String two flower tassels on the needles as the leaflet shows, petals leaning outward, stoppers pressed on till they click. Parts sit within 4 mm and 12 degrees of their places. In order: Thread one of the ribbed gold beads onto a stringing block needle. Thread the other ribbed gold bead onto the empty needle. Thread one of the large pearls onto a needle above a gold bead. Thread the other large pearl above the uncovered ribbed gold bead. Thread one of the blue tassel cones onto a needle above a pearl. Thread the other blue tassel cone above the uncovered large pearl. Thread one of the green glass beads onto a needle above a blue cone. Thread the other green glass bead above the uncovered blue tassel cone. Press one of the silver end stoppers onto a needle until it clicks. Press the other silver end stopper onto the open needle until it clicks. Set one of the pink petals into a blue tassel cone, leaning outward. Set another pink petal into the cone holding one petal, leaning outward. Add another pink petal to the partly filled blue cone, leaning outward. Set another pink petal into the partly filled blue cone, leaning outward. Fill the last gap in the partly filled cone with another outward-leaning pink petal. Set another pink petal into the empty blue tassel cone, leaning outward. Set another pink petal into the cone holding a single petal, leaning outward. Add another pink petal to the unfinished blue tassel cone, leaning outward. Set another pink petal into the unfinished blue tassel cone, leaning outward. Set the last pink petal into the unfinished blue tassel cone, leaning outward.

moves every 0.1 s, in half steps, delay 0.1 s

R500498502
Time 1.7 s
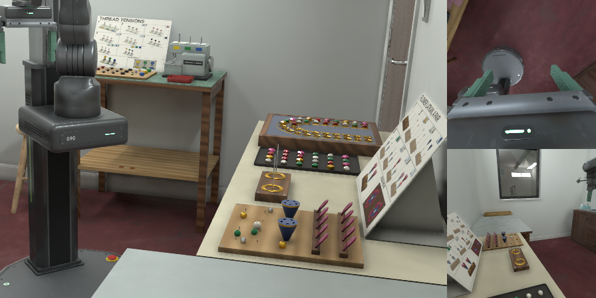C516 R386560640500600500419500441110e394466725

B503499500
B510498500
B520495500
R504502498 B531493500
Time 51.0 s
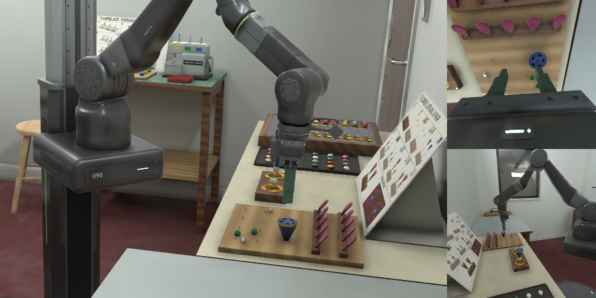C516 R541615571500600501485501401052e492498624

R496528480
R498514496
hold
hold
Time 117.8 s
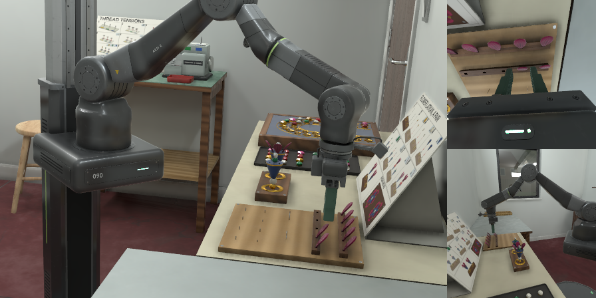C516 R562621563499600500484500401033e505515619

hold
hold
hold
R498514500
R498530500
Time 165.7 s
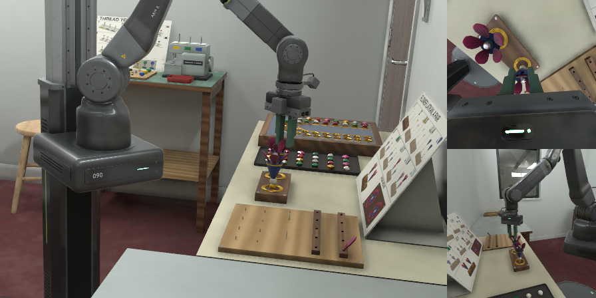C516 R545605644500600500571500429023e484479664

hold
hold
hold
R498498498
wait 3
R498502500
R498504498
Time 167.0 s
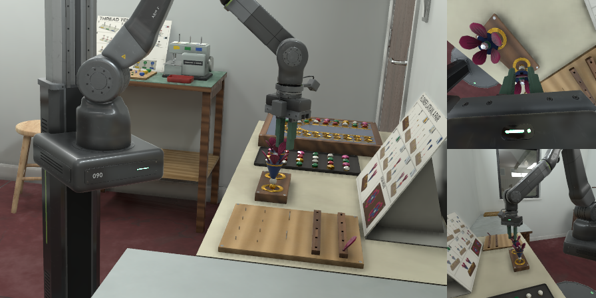C516 R545606644500600500571500429023e485480664

R498510500
R498510500
R498510500
R498508500
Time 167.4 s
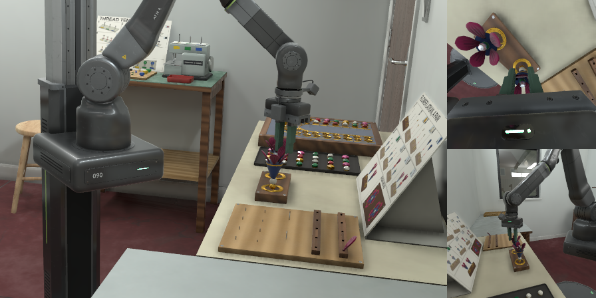C516 R545609644500600500571500429023e487481664

hold
hold
R498498500500500500510
hold
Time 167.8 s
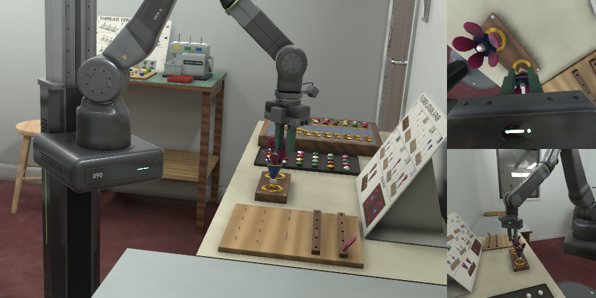C516 R545610644500600500571500429023e487482664

hold
hold
hold
hold
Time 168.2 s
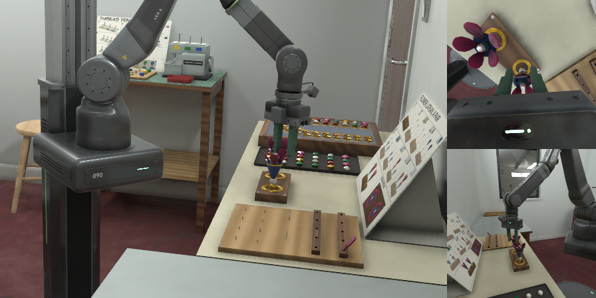C516 R545610644500600500571500429033e487482664

hold
hold
R498480498
R499462494
R507454469500508500500
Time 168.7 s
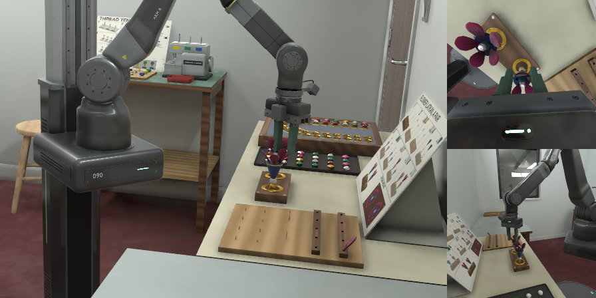C516 R546607643500600500571500429033e486481664

R515456440500518500500
R524478409500526500500
R530502389500532500500
R533516380500534500500
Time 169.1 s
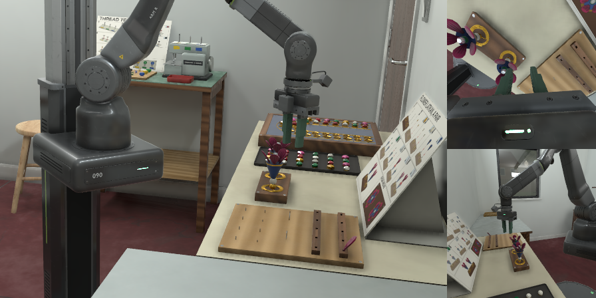C516 R551601625500600500556500417033e487482655

R533520380500534500500
R531520383498534500500
R531518383498532500500
R531518383498532498500
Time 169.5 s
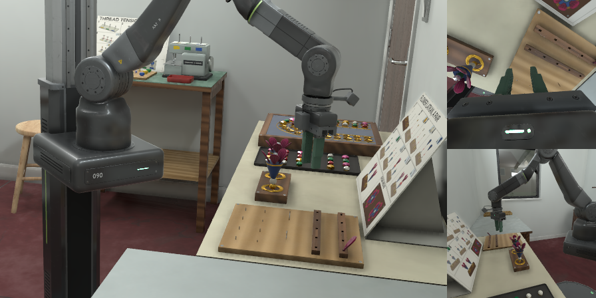C516 R559606598499600500533500406033e496493641

R531518383500534498500
R531518383500534498500
R533520382498534500500
R533520382498534500500
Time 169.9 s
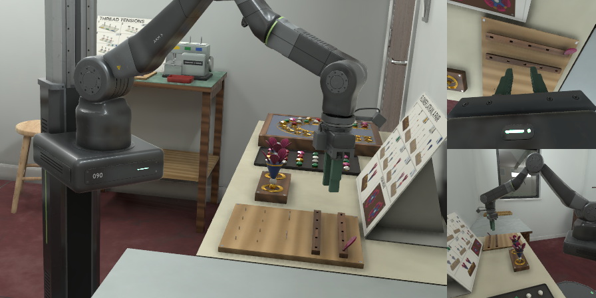C516 R565610575500600501511501401033e502504629

R532522387498532498500
R525530401498528498500
R519536424500522498500
R512534457500512498500
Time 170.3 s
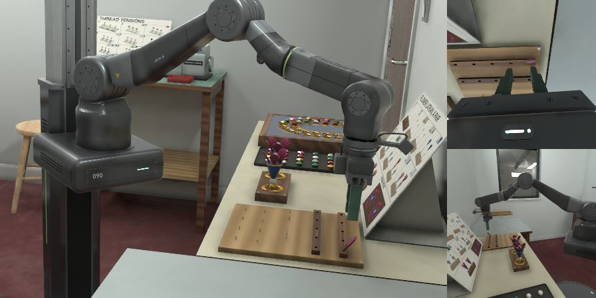C516 R573617550500600500486500401033e510529612

R505526484
R500512498
hold
hold
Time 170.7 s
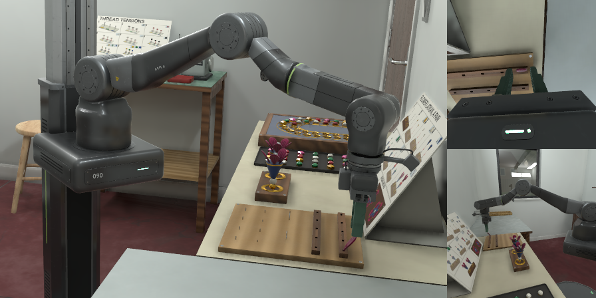C516 R573621548500600500485500401033e511534611

hold
R498514502500502500500
R498530502
R498532502
R498520500
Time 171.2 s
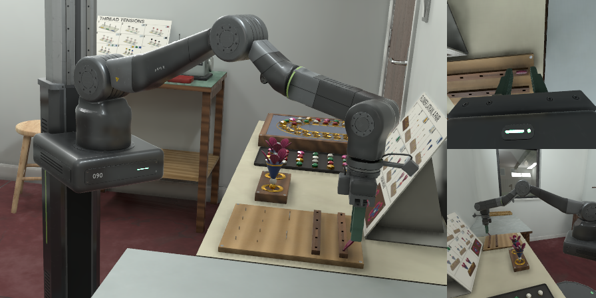C516 R573624548500600500484500401033e511535611

R498508500
hold
hold
R498498500500500500485
hold
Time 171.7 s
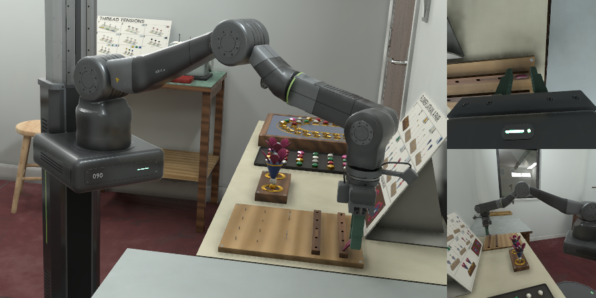C516 R573627548500600500484500401033e512537610

hold
hold
hold
hold
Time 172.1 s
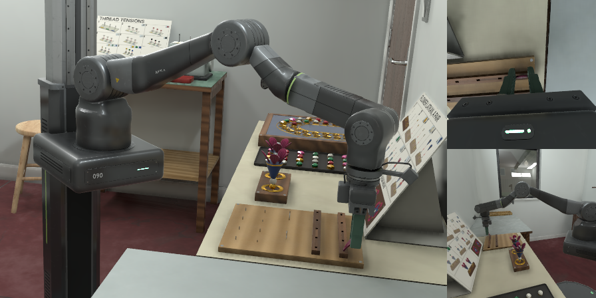C516 R574627548500600500484500401023e512537610

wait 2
R496480502
R495462507500496500500
R485442532500480500500
R476434562500460500500
R466442589500444500500
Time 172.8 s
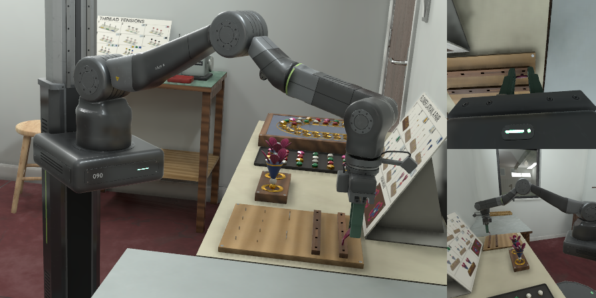C516 R572621551500600500490500400023e510530612

R457460602500434500500
R454468609500430500500
R454470611500428502500
R456472610500428502500
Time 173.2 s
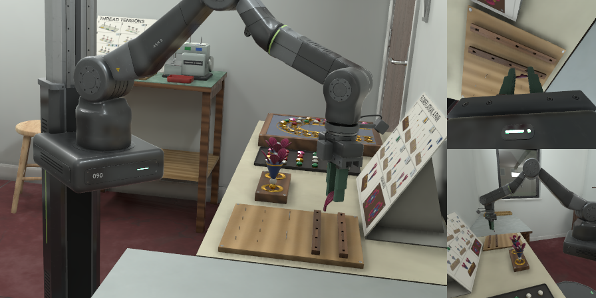C516 R563610576501600499544499410023e500502630

R456474610502430500500
R456472610502430500500
R456472610500428502500
R456472610500428502500
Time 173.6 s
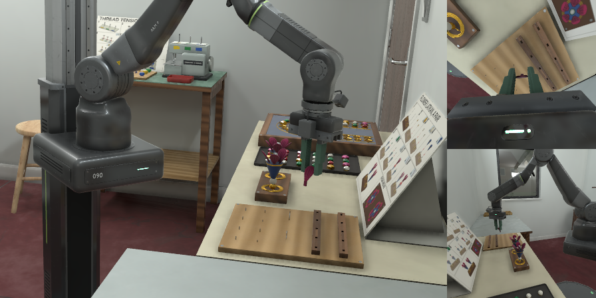C516 R554604600500600500584499446023e491488644

R454472611502430500500
R454472609502430500500
R454474609500428500500
R458478608500430500500
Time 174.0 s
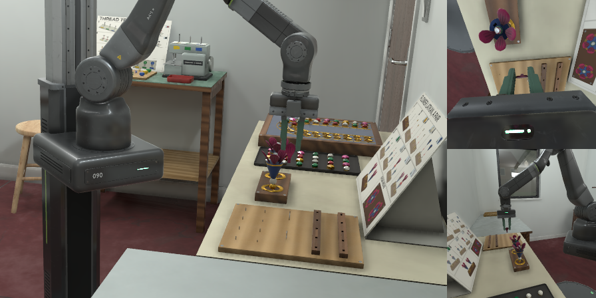C516 R544598624500600500600500498023e480477657

R459486602502434502500
R467508579502450502500
R479528552502468500500
R490534523500484500500
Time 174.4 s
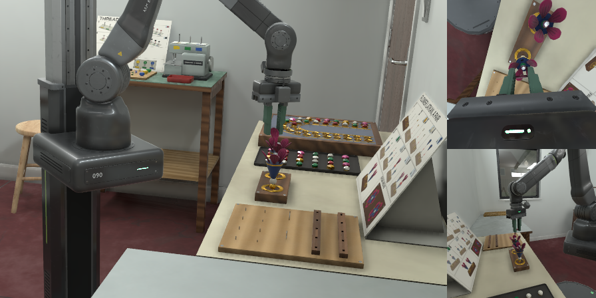C516 R536598644500600500591500541023e475474665

R497528506
R498516500
R498504498
hold
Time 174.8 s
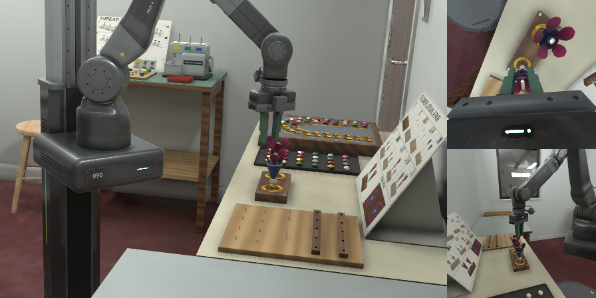C516 R536603646500600499589501545023e477476666

hold
hold
R498504498
R498508498
R498510498
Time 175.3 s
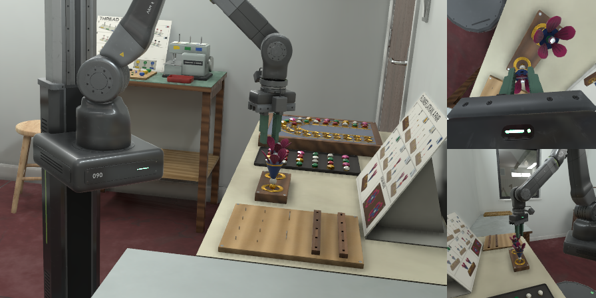C516 R536604646500600499589500545023e478476666

R498510498
R498510498
R498510498
R498510498
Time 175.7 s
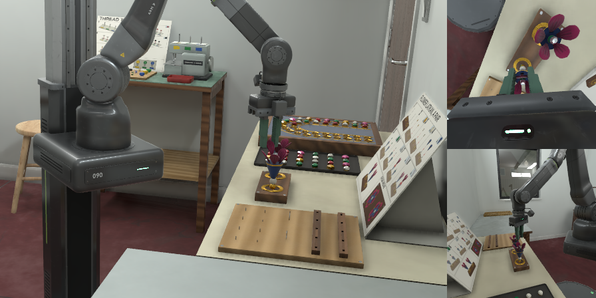C516 R536606646500600499589501545023e479477665

R498510500
R498510500
R498510500
R498508500
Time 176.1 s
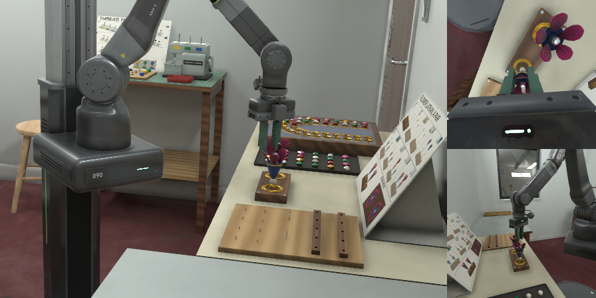C516 R536609646500600499589501545023e482478665

hold
R498500498
hold
hold
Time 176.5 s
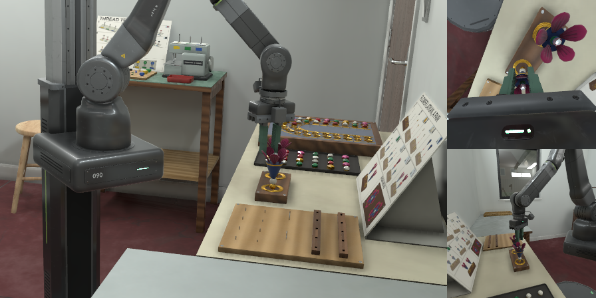C516 R536610645500600499589501545023e482478665

hold
R498498500502500500510
hold
hold
